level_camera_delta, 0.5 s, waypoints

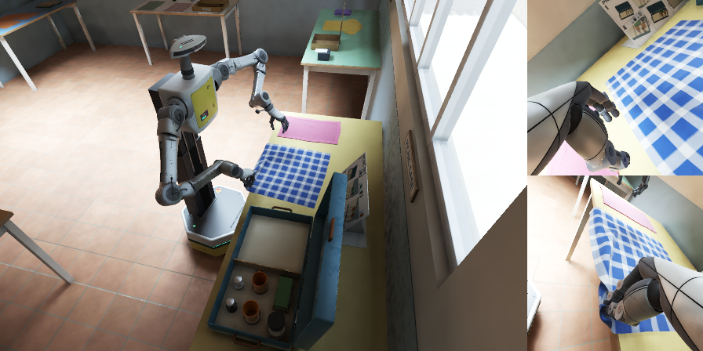R -160 1294 1210, 0 100 0, 73 0 69, 0, tips 18 47 134, 27 55 136, 6 44 131, -11 51 132. L 39 1198 1595, 3 100 -2, -91 3 42, 59, tips 12 -13 134, 24 -88 135, 6 -88 135, -12 -89 131. Base. Camera 1326, -3 71 70, 100 5 0

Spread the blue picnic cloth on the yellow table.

R500500500t504531483i494481491m500502500r500504500 L500500500500500500499t500500500i500500500m500500500r500500500 B500500500
